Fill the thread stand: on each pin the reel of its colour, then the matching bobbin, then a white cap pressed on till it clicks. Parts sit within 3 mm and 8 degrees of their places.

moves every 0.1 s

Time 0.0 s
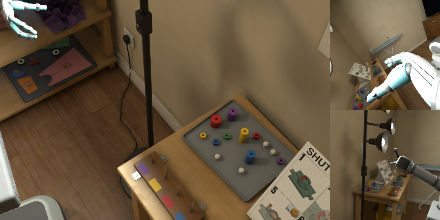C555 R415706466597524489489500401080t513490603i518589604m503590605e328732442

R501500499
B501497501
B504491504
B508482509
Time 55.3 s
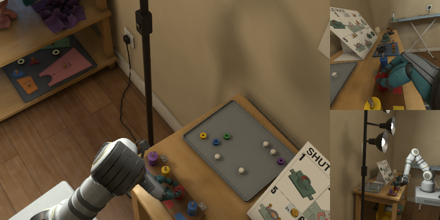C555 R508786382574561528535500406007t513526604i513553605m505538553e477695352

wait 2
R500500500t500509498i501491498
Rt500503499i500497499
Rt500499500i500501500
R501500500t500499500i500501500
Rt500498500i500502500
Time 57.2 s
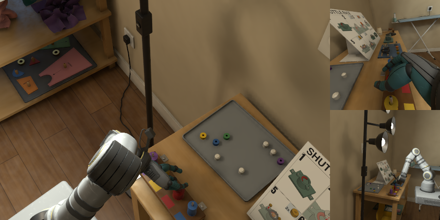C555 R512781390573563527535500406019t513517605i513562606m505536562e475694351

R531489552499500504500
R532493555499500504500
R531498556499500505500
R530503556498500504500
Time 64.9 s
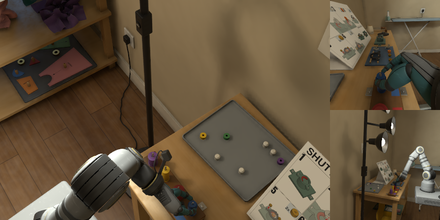C555 R518783368569570519526500404015t513519604i513557606m506537553e470688340

Rt500497500m500498506
Ri500503500m500499506
R500499500m500500505
R500493501500499500500m500501504
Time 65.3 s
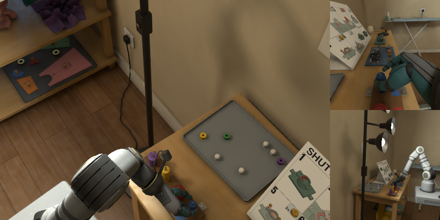C555 R518783368569570519526500404018t513517604i513561606m506536560e470688340

R501486503500498500500
R503482513500494499500
R505482524500490499500
R507488537501485499500
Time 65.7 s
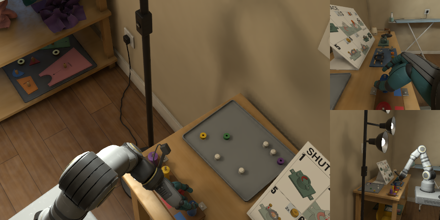C555 R518778373568569524533500406019t513517604i513561606m506536562e465685340

R509495546501480499500
R510503551501478499500e520510505
R511507552501476499500e525514506
R510510551501476498500
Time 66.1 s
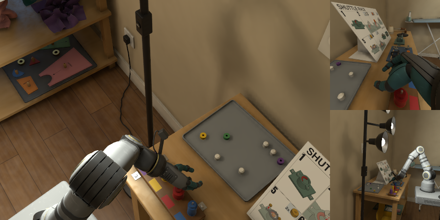C555 R521778389561569539554501416019t513517604i513561606m506536562e469688342

R510512552501476498500
R509515555501476498500
R509517558501478499500
R508518560501483499500
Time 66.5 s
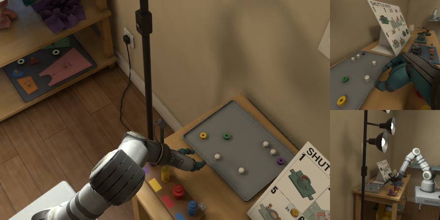C555 R523783407551567554573500431019t513517604i513561606m506536562e477694346

R506518558
R504518552
R502517542500498500500
R501514530
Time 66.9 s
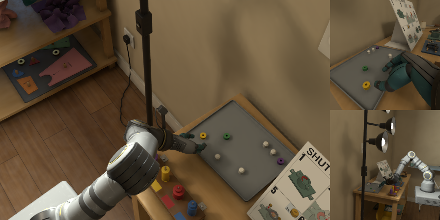C555 R524788423548567557577500436019t513517604i513561606m506536562e484703355

R502511519500499500500
hold
R501503505
hold
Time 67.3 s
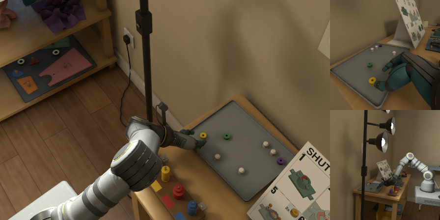C555 R524790427547567557577500436019t513517604i513561606m506536562e485707359

hold
hold
R504505504
R509511508e508515506
R512517513
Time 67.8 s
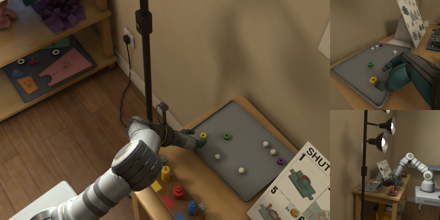C555 R525791428547567557577500436019t513517604i513561606m506536562e486708360

R514519514
R511517512
R509514508t500502500i500496500
R505509505t500504500i500494500
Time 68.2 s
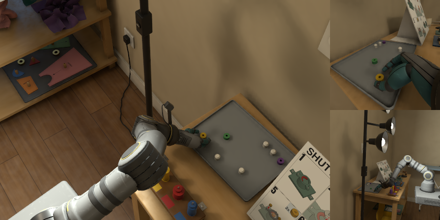C555 R529797432547567557577500436018t513518604i513561606m506536562e488714363

hold
R501502501t499504500i500494499
Rt499503500i500494499
Rt499503500i500495500
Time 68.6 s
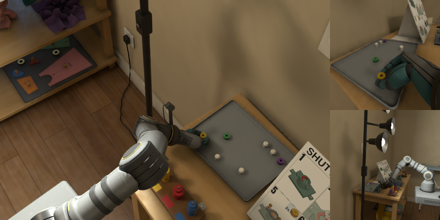C555 R529798432547567557577500436010t513522604i513553605m506536562e488716364

Rt500504500i500496500
Rt500503499i500498499
Rt500507498i501494497m500500498
R500499499i501494498m500500497
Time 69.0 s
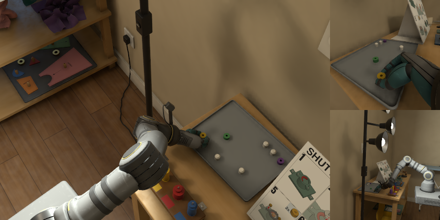C555 R529798432547567557577500436008t513523604i513552605m506537562e488716364

R499494498t500503499i500498499
R497488496m500500497
R492481490500502500500m500500497
R486475483500504500500t500504499i500496499
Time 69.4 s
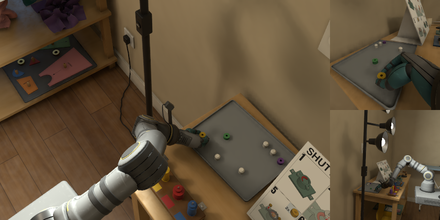C555 R528796431548567557577500436008t513523604i513552605m506537558e488713363

R477471473500507500500
R470468464500510500500m500500499
R465467458500513500500t500505499i501495499e481467481
R462467455500516500500t500507499i501494499m500501498
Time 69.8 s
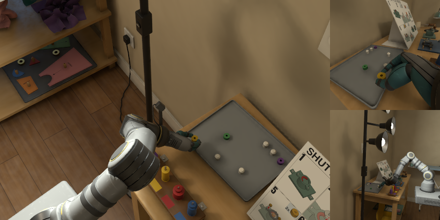C555 R520786422552567553571500430008t513523604i513552605m506537556e483703357

R461468454500517500500i501493498m500500498
R461470453499517500500t501509498i501492497m500500498
R462473454499515500500t501509498i501491497m500500498
R464477456499513500500e470473481
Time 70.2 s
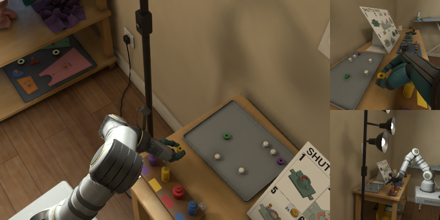C555 R509777407561567544558501419008t513524604i513551604m506537554e475693351

R469483462499510500500t501510497
R475490468
R483498479
R490503488500502501500
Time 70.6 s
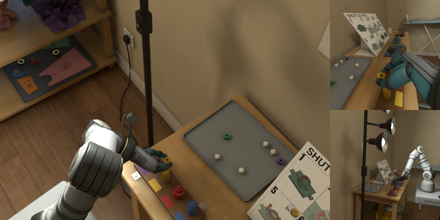C555 R500772396564567538551500414007t513524604i513551605m506537553e467687347

R496504495t500508498i501492498m500501499
Rt500504499i501495499
Rt500503499i501496499m500500501
Rm500499502
